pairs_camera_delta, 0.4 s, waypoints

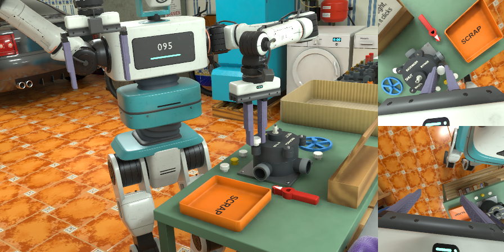R -230 -122 1042, 7 94 34, 91 -20 35, 128. L 182 36 1083, 7 94 33, -92 19 -33, 25. Camera 528, -7 -94 -34

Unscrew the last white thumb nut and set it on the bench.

R: position x=+0 y=+0 z=+0 rotation rx=+0.0 ry=+0.1 rz=+0.0 | L: position x=+0 y=+0 z=+0 rotation rx=-3.5 ry=-44.1 rz=-15.8 grip=-25
